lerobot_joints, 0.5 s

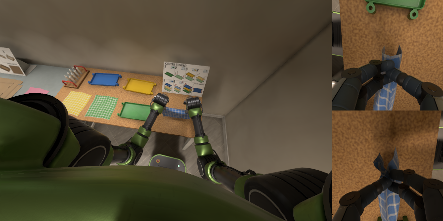R joints -22 5 98 -11 -65 -163, 538 -60 165, 0 0 -100, -99 -10 0, 0, tips 0 -2 143, 12 11 143, -12 6 146. L joints -15 0 104 -14 -66 -158, 520 132 167, 0 0 -100, 99 10 0, 0, tips 0 6 140, 12 2 141, -12 5 144. Torso joints 826. Base. Camera 96 14 962, 45 10 -89, 22 -97 0
{"right_j1.pos": -21.7, "right_j2.pos": 5.4, "right_j3.pos": 97.7, "right_j4.pos": -11.4, "right_j5.pos": -64.5, "right_j6.pos": -162.8, "right_grip.pos": 0, "right_thumb_x.pos": 0.0, "right_thumb_y.pos": -1.8, "right_thumb_z.pos": 143.5, "right_index_x.pos": 11.5, "right_index_y.pos": 11.2, "right_index_z.pos": 142.6, "right_middle_x.pos": -11.5, "right_middle_y.pos": 5.9, "right_middle_z.pos": 146.3, "left_j1.pos": -14.6, "left_j2.pos": 0.0, "left_j3.pos": 104.2, "left_j4.pos": -14.2, "left_j5.pos": -66.5, "left_j6.pos": -158.1, "left_grip.pos": 0, "left_thumb_x.pos": 0.0, "left_thumb_y.pos": 5.8, "left_thumb_z.pos": 139.9, "left_index_x.pos": 11.5, "left_index_y.pos": 1.6, "left_index_z.pos": 141.2, "left_middle_x.pos": -11.5, "left_middle_y.pos": 5.4, "left_middle_z.pos": 143.7, "t1.pos": 826.2, "forward.pos": 0.0, "left.pos": 0.0, "turn_left.pos": 0.0}

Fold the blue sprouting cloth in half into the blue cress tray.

{"right_j1.pos": -21.7, "right_j2.pos": 6.1, "right_j3.pos": 101.2, "right_j4.pos": -11.0, "right_j5.pos": -68.8, "right_j6.pos": -163.8, "right_grip.pos": 0, "right_thumb_x.pos": 0.0, "right_thumb_y.pos": 25.0, "right_thumb_z.pos": 124.5, "right_index_x.pos": 11.5, "right_index_y.pos": -1.5, "right_index_z.pos": 136.7, "right_middle_x.pos": -11.5, "right_middle_y.pos": -20.4, "right_middle_z.pos": 131.0, "left_j1.pos": -14.6, "left_j2.pos": 0.7, "left_j3.pos": 107.9, "left_j4.pos": -13.7, "left_j5.pos": -70.9, "left_j6.pos": -159.4, "left_grip.pos": 0, "left_thumb_x.pos": 0.0, "left_thumb_y.pos": -11.7, "left_thumb_z.pos": 129.8, "left_index_x.pos": 11.5, "left_index_y.pos": 12.7, "left_index_z.pos": 134.3, "left_middle_x.pos": -11.5, "left_middle_y.pos": 23.6, "left_middle_z.pos": 132.1, "t1.pos": 826.2, "forward.pos": 0.0, "left.pos": 0.0, "turn_left.pos": 0.0}
